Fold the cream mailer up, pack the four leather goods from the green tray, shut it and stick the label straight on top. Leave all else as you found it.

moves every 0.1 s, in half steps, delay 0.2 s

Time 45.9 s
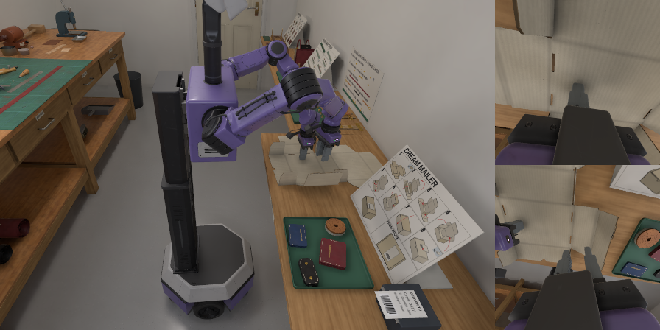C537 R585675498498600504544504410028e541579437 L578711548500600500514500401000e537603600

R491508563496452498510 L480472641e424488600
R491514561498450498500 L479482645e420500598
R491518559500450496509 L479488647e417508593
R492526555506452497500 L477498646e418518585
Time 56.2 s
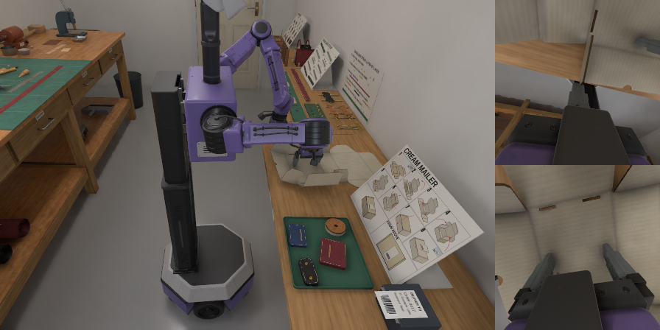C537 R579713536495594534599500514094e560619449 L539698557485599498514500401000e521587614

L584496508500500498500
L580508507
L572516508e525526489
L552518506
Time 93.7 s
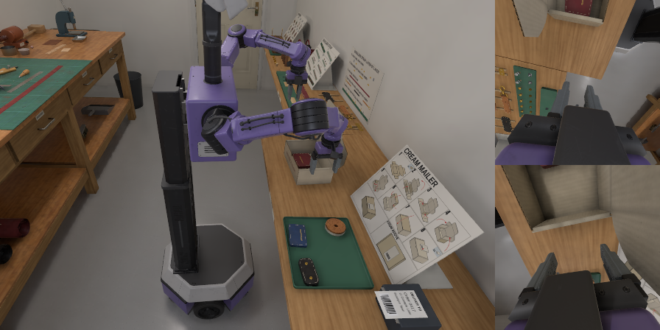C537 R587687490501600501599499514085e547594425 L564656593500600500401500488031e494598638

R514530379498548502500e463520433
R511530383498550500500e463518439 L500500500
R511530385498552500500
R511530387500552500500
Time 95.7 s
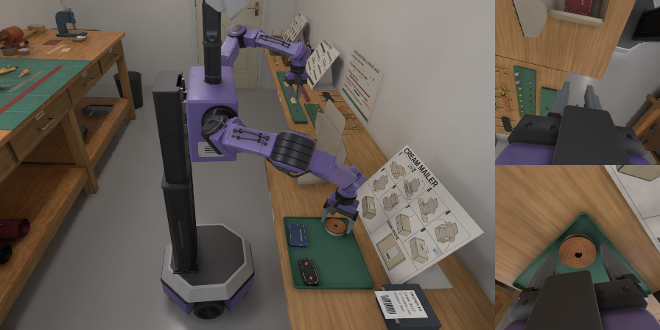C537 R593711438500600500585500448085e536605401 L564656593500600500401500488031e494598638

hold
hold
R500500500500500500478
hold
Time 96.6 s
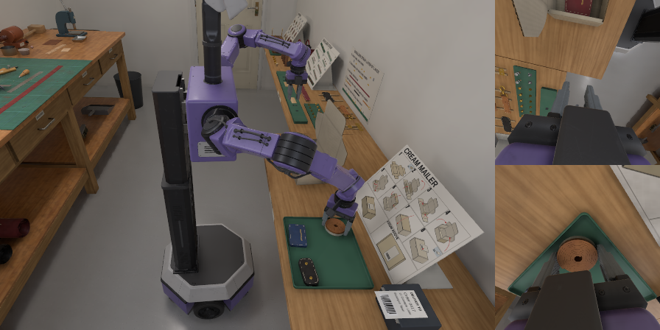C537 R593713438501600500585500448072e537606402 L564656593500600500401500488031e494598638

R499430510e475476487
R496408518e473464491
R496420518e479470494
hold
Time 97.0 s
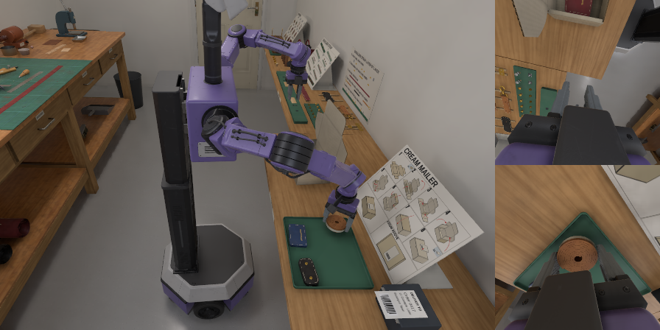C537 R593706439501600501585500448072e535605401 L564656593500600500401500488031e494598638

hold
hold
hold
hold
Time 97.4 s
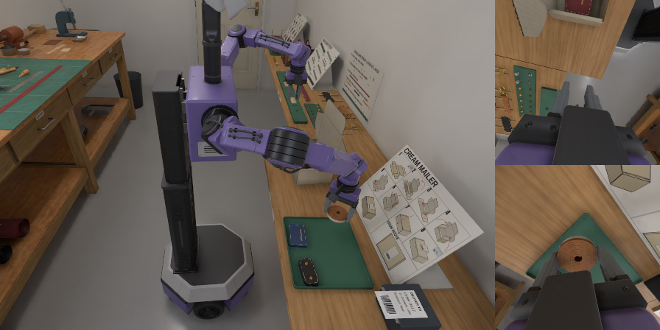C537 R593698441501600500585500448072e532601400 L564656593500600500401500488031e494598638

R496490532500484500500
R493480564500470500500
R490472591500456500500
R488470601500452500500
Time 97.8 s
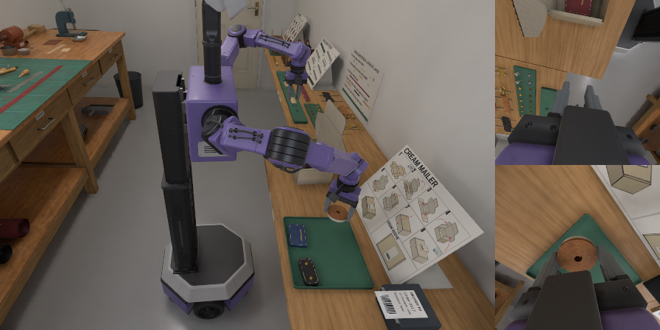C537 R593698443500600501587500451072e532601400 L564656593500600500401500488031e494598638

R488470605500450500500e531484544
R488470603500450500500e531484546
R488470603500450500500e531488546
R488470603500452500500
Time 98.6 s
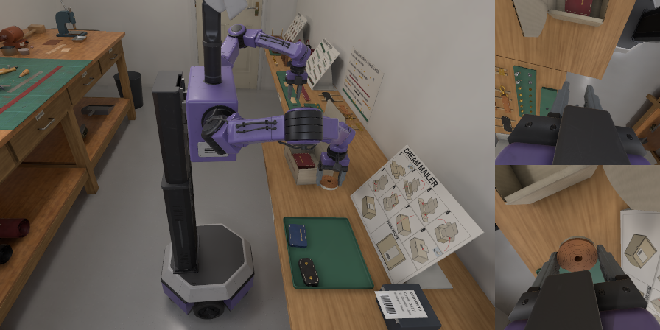C537 R589688475500600500600500502072e542595415 L564656593500600500401500488031e494598638

R482494637e539496597
R482498639e536498609
R482504639e530502610
R483514633e526512608
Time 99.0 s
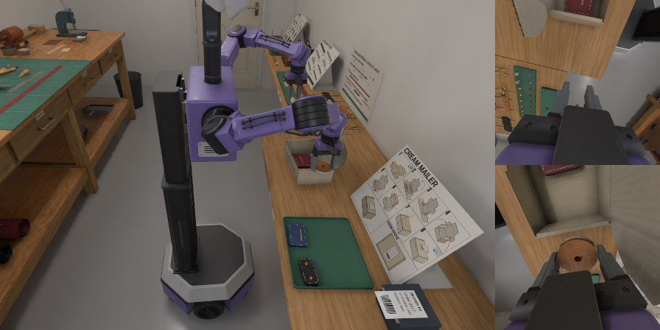C537 R586686496500600499599500515072e548593429 L564656593500600500401500488031e494598638

R486548603
R490586567
R496618532
R501630512e526572535
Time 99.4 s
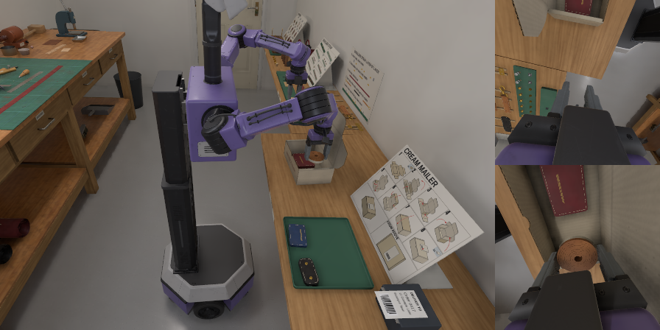C537 R584690516500600499599500515072e553595447 L564656593500600500401500488031e494598638

R502610502
R502580498
R502544496
R500520496
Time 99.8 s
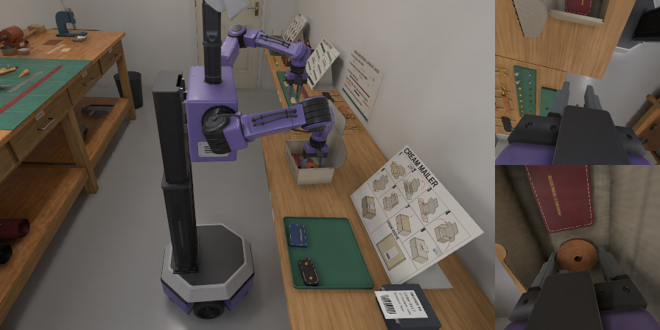C537 R583709519500600500599500515072e557605454 L564656593500600500401500488031e494598638

hold
hold
hold
hold
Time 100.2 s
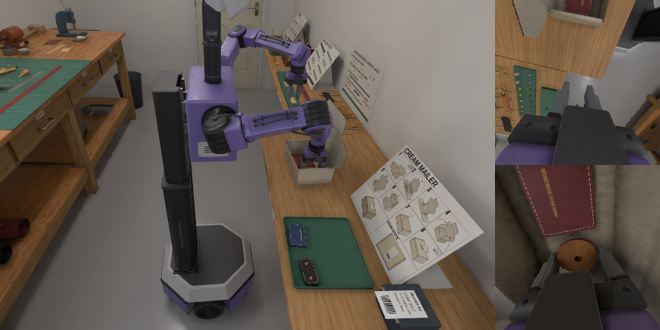C537 R583712519500600500599500515072e558608455 L564656593500600500401500488031e494598638

R500500500500500500516
hold
hold
hold
R500476498
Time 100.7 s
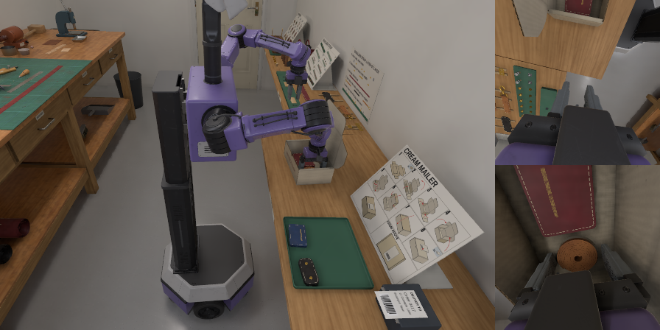C537 R583713519500600500599500515088e558608455 L564656593500600500401500488031e494598638

R498432498
R497392492
R496368485e473426455
R497380459500500500490
R505410424
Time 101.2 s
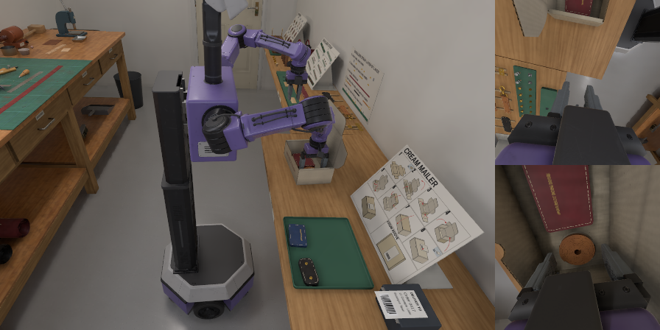C537 R583707519500600500599500515088e557603453 L565656593500600500401500488031e494598638

R513446389500500502491
R517474367e471488388
R518488359e467500383
R516496357e461508385
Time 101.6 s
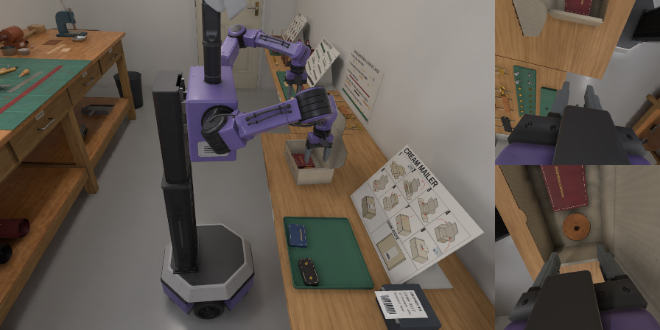C537 R584688509501600501599499515072e552594441 L564656593500600500401500488031e494598638

R504502358498504500500e452508388
R484506359498506500500e442508389
R459508364498510500500e430510387
R438506370500512502500
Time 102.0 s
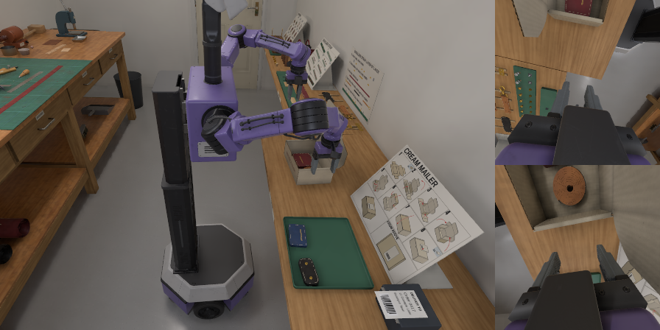C537 R587687487501600501599499514072e546594423 L564656593500600500401500488031e494598638

R421508378500514502500
R411508385500514502500
R410518391498514502500e387556393
R416532390498516502500
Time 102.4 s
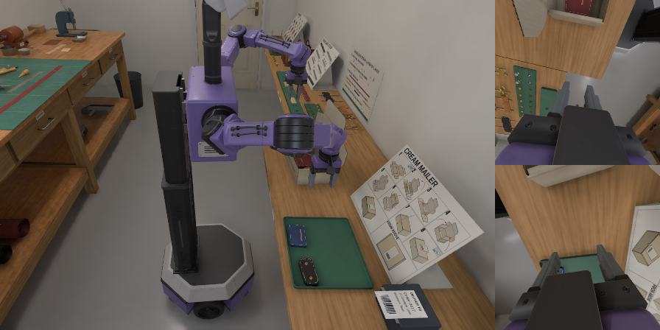C537 R579688465501600501600499508072e534596404 L564656593500600500401500488031e494598638

R429544399498514502500
R443546415498512502500e386658425
R457542435500508502500e387712453
R464538446500506502500
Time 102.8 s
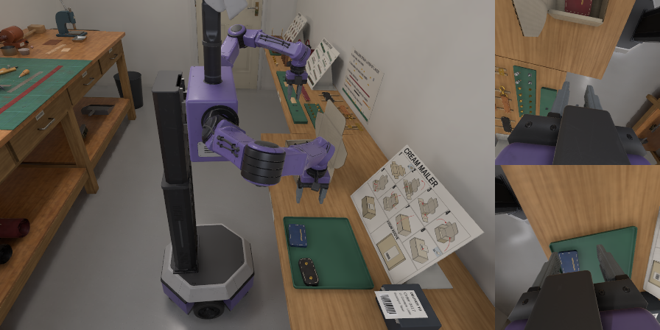C537 R566691448501600501600499500072e514608387 L564656593500600500401500488031e494598638

R473530457498504500500
R479520469
hold
R497504494498502502500
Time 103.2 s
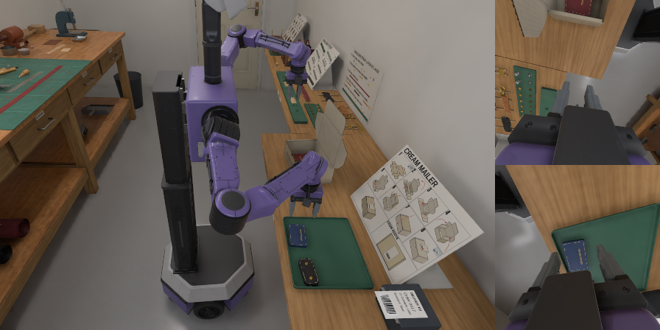C537 R560697438501600502600500496072e497640381 L564656593500600500401500488031e493598638

hold
hold
R496520481500500500479
R490540465500500500460e454554515
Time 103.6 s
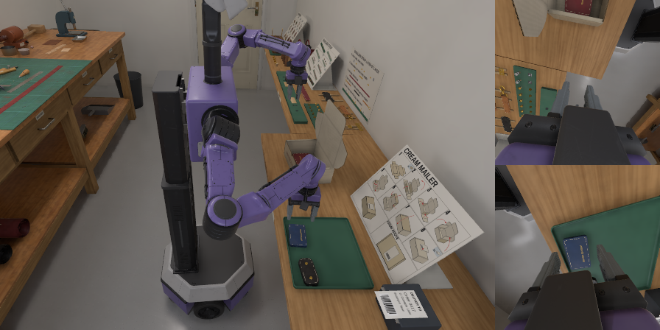C537 R559699436500600501600500495072e494644382 L564656593500600500401500488031e493598638

R486556450e437568521
R486560446e437564523
R490554461e456544519
R495542477e474528513
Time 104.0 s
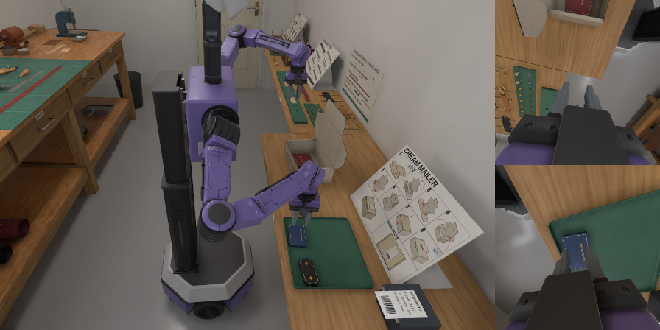C537 R558703432500600501600500495032e489650384 L564656593500600500401500488031e494598638

R499526494e493512507
R504512498e504504502
R510504501
R516502502
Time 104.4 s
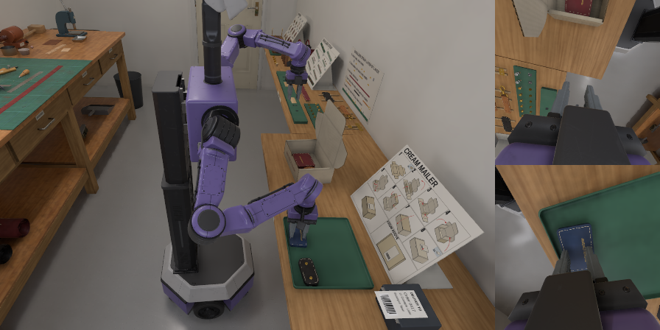C537 R557710427500600501600500495032e483656386 L564656593500600500401500488031e494598638

R520502502
R520500502
R514494502
R508486501500502500522
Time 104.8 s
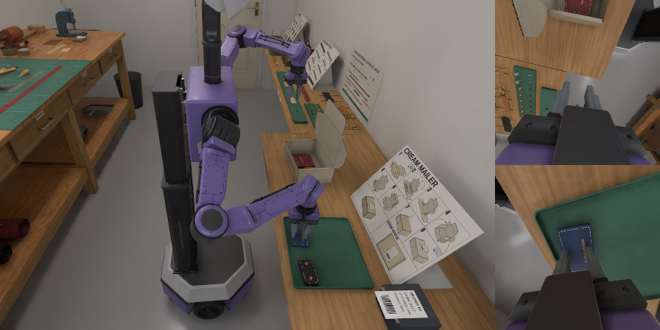C537 R558711427500600500600500495032e486655386 L564656593500600500401500488031e494598638

R504472500
R502462500500500500537e505488494
R502458500e503488494
R502458500e503488494
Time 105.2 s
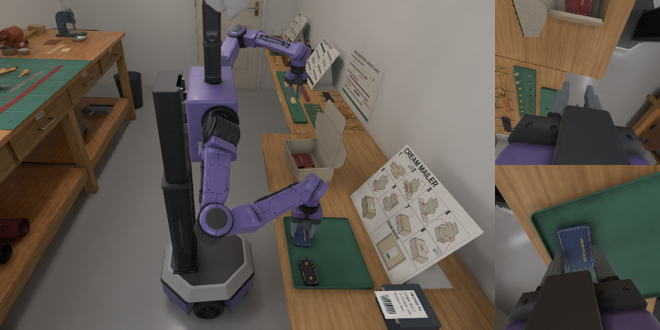C537 R560710427500600500600500494054e488653385 L564656593500600500401500488031e494598638

R502470500
hold
R500494500500500500500
R500498500
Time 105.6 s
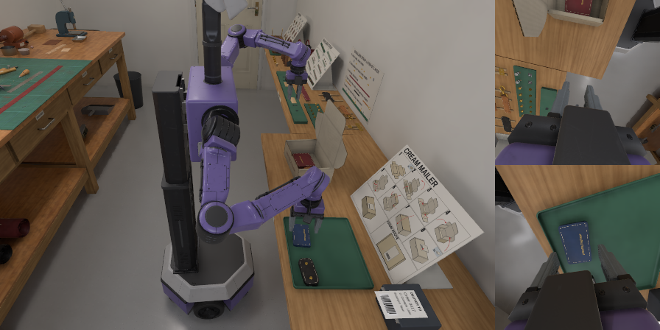C537 R561704427500600501600500495076e489651384 L564656593500600500401500488031e494598638

hold
hold
R500520504500502500500
R501542506
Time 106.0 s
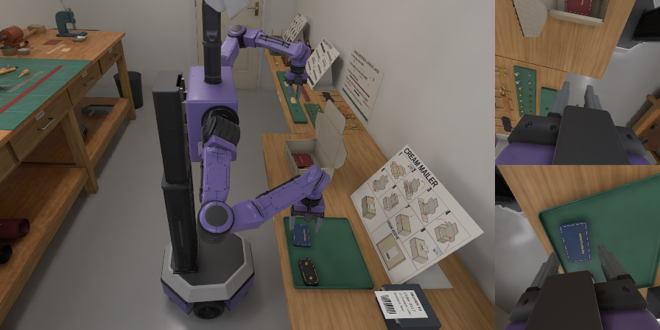C537 R561702427500600500600500495076e489651384 L564656593500600500401500488031e494598638

R501560506e499520508
R502562502e497526510
R500546502e495524509
R500526500500500498495
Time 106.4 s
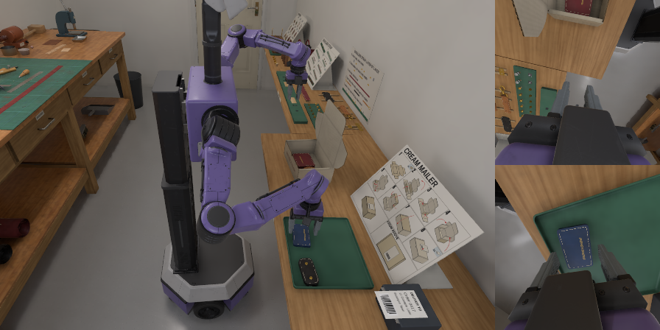C537 R561709428500600500600500494076e489652384 L564656593500600500401500488031e494598638

R498508500
hold
hold
R498500500
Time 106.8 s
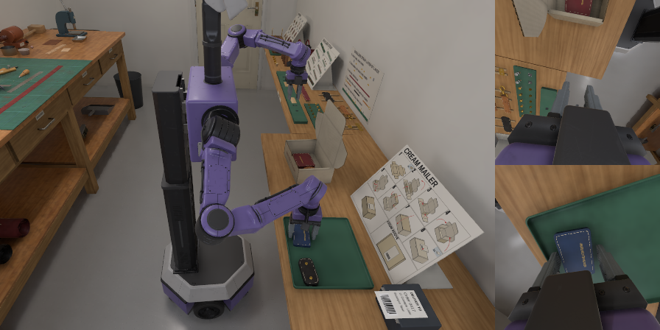C537 R561713428500600501600500494071e488655385 L564656593500600500401500488031e494598638

hold
R498500500500500500478
hold
hold
hold
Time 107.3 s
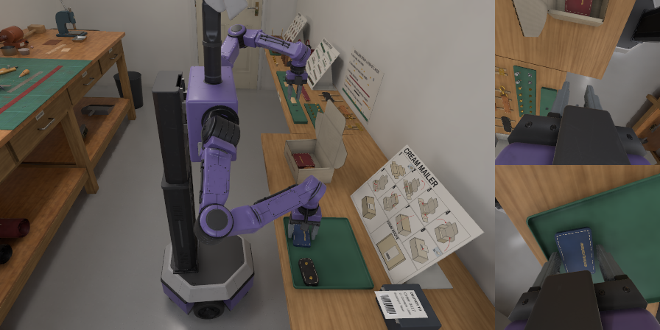C537 R561713428501600501600499494059e488655385 L564656593500600500401500488031e494598638

R500492502
R500476502
R499448506e513474491
R498416514e520460486
R498410518e522458486
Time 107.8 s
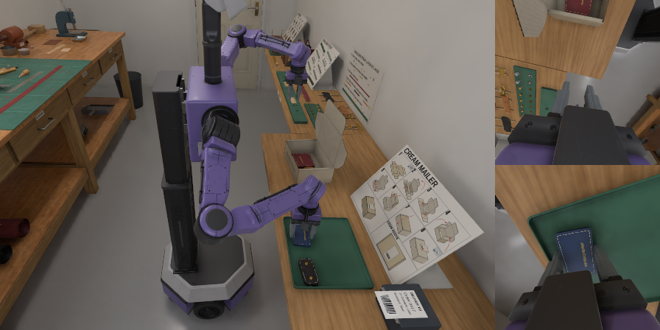C537 R560712428501600501600499494059e488654385 L564656593500600500401500488031e494598638

R496436514e517468490
R497468508500500502500e511482495
hold
R500498500
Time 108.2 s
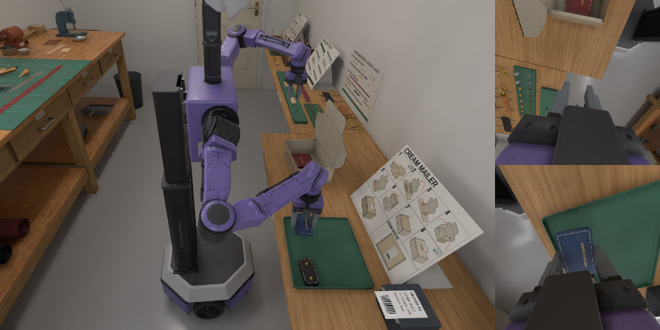C537 R560701430501600500600499494059e490649383 L564656593500600500401500488031e494598638

hold
R501498506
R499484540500496500500e538448488
R499470576500492500500e579368481
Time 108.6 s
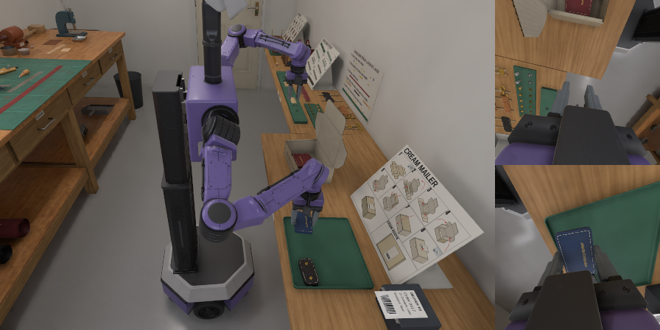C537 R560699431500600500600500494059e491648383 L564656593500600500401500488031e494598638

R507466595500490500500e615304495
R521470597500490500500e630288525
R537476597502490500500e631316555
R555478599502488500500e632358581
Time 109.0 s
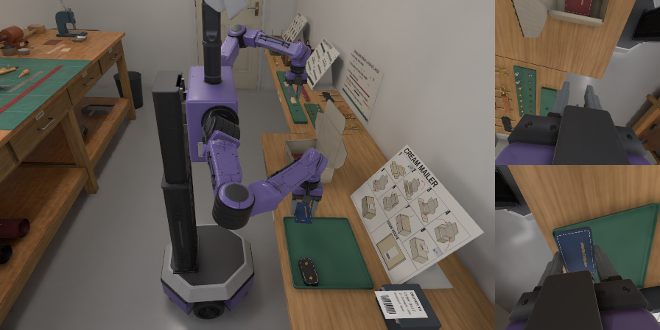C537 R560695441500600499600500497059e501632381 L564656593500600500401500488031e494598638

R568478606502486500500
R578478612504486498500
R581478616504486498500
R583478616504486498500
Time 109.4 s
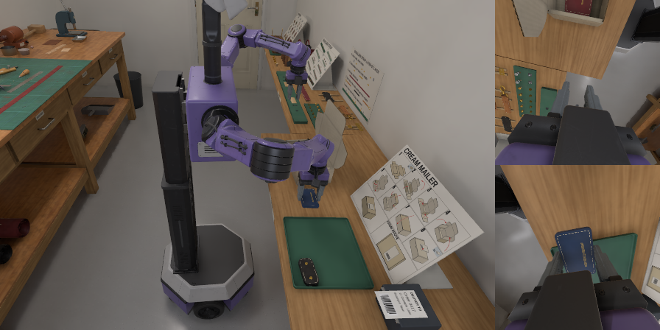C537 R569691456500600499600500504059e522605392 L564656593500600500401500488031e494598638

R579478618502486498500e586478607
R568480623502488498500e576488607
R550484629502490498500e566494606
R523488633e554492607
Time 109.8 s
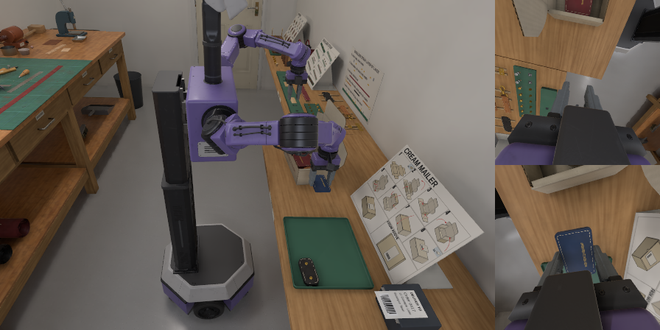C537 R582688474500600499599500511059e539596409 L564656593500600500401500488031e494598638

R500494637e546494606
R486496639
R480498639
R478500638
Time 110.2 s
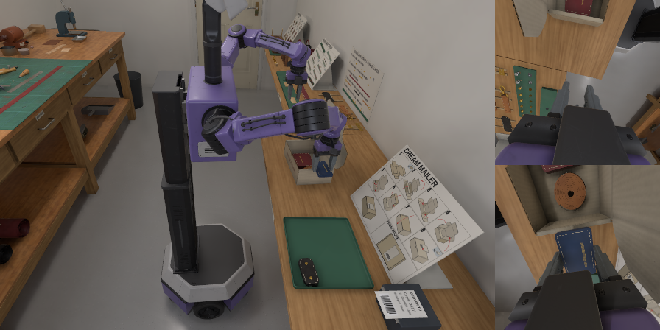C537 R586686495500600499599500514059e548595427 L564656593500600500401500488031e494598638

R476506638e521512613
R477522634
R479538630
R480556624
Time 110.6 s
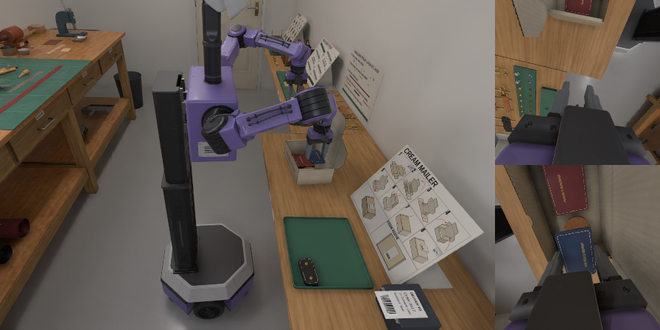C537 R583686517500600499599500514059e553594445 L564656593500600500401500488031e494598638

R483568617
R485586597e507570593
R490594573
R493584541
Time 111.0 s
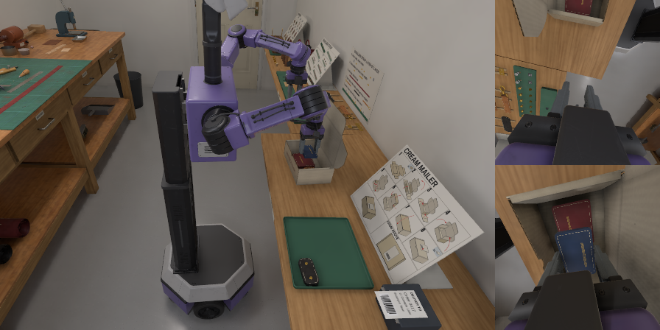C537 R579695536500600499599500514059e555601464 L564656593500600500401500488031e494598638

R498562520
R501536506
hold
hold
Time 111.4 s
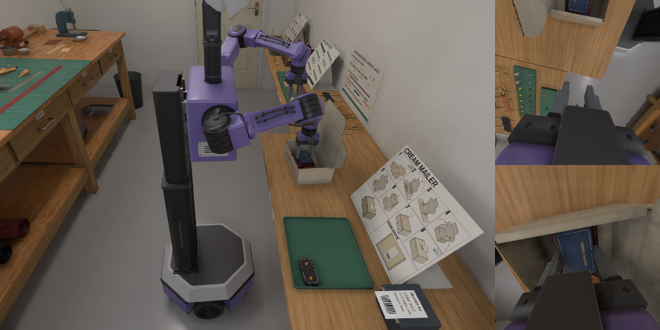C537 R578708544500600500599500515059e555611474 L564656593500600500401500488031e494598638

hold
hold
R498500500500500500515
hold
hold
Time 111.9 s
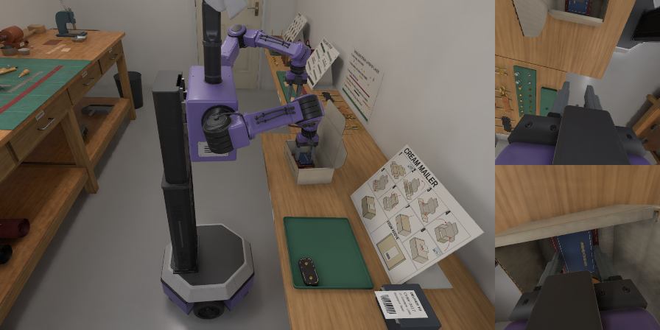C537 R579709544501600500599499515059e556612474 L564656593500600500401500488031e494598638

hold
R501488494
R502452480
R507418459
R510408427e499432417
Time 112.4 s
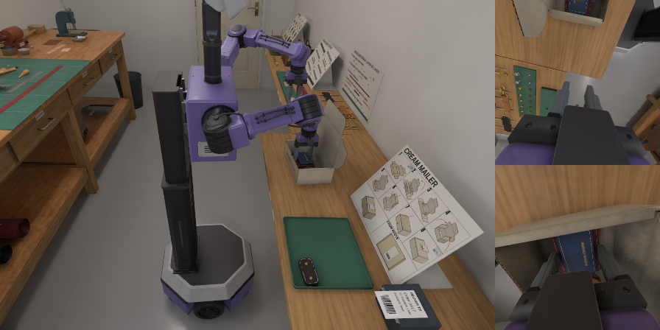C537 R578709544501600500599499515074e556612474 L564656593500600500401500488031e494598638

R514416397e498436393
R516430377e496448379
R519440367500500502497
R520456361
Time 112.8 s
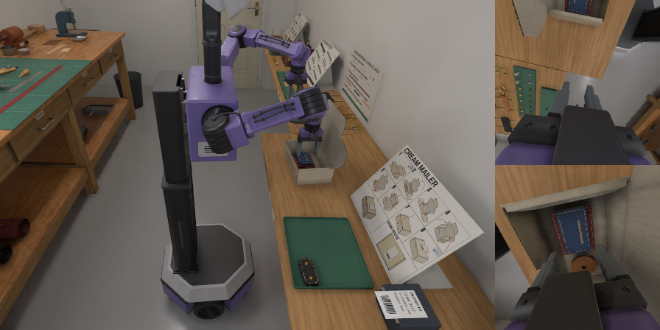C537 R579698537501600500599499514074e555602464 L564656593500600500401500488031e494598638

R520470359500500502496
R521482355e472486378
R521490353e467498380
R523494352e463506383
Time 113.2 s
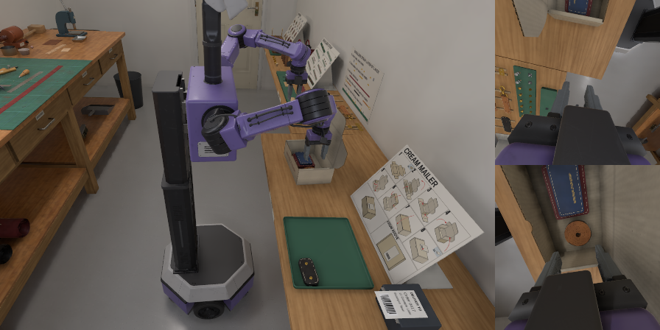C537 R583688513501600501599499514067e553595444 L564656593500600500401500488031e494598638

R527490354e458510391
R532476361e453508400
R538462365e450506410
R543448370e449504420
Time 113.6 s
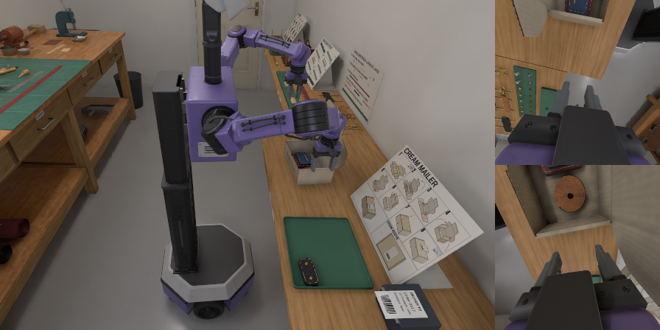C537 R587687490501600501599499514067e547595424 L564656593500600500401500488031e493598638

R543440372e448504428
R533442371498502500500e445508431
R513452371e440514429
R476478374e425524419
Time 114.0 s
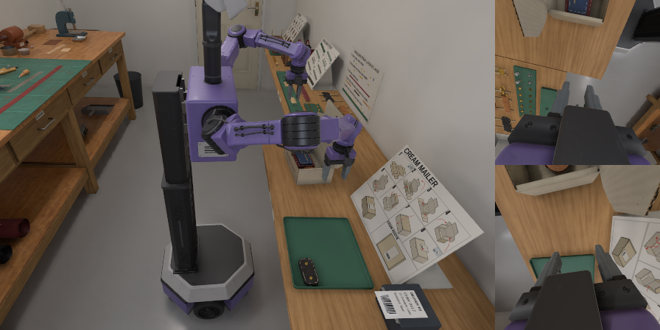C537 R593679469501600501599499514067e539596410 L564656593500600500401500488031e493598638

R441502381498502502500e412544409
R414520388
R404528390
R399530394
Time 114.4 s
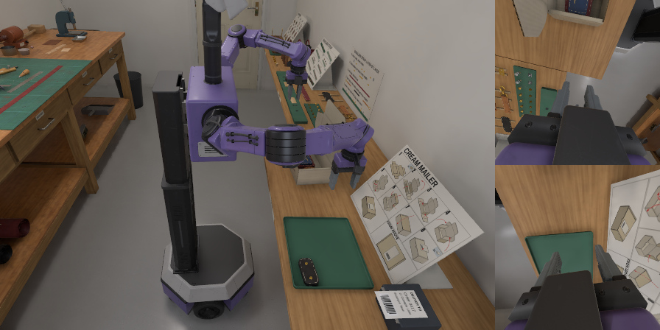C537 R594674452501600501599499513067e528600397 L564656593500600500401500488031e494598638

R399532398
R398534402e362706458
R405538401498502502500
R420546390
